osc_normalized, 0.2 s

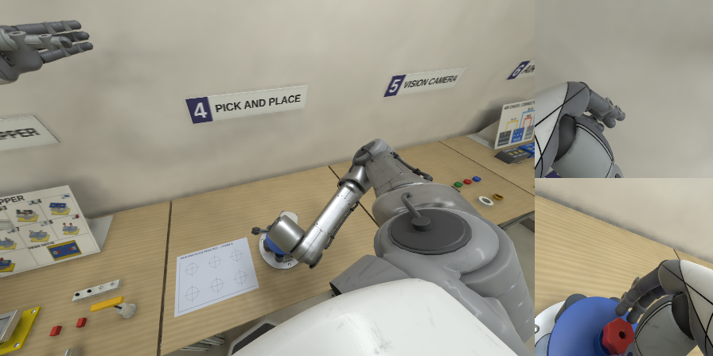R 391 -261 118, 0 0 -100, 70 -72 0, 46, tips 13 20 134, 25 82 136, 6 82 135, -11 43 70. L 695 77 713, -6 -99 9, -100 7 1, 104, tips 9 10 133, 25 -112 135, 7 -113 135, -11 -113 131. Camera 127 -40 761, 61 -35 -71, -49 -87 0

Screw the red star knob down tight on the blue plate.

[0.005, -0.001, -0.002, -0.001, 0.002, 0.620, 0.11, 0.000, 0.000, 0.000, 0.000, 0.000, 0.000, 0.000, 0.000, 0.000, 0.000, 0.000, 0.000, 0.001, 0.002, 0.000, 0.000, 0.000, 0.000, -1.00, 0.000, 0.000, 0.000, 0.000, 0.000, 0.000, 0.000, 0.000, 0.000, 0.000, 0.000, 0.000]
